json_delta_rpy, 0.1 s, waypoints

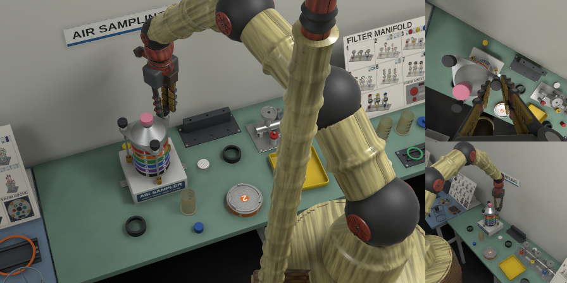R 604 434 259, 0 0 -100, 77 -64 0, 26. Base. Camera -508 321 1500, 62 -1 -78, -2 -100 1

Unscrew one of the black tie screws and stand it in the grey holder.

{"arm": {"position": {"x": 0.6, "y": 0.2, "z": 0.9}, "rotation": {"roll": 0.4, "pitch": 0.0, "yaw": 2.0}, "grip": 0.14}, "base": {"forward": 0.3, "left": 0.2, "turn_left": 0.0}}
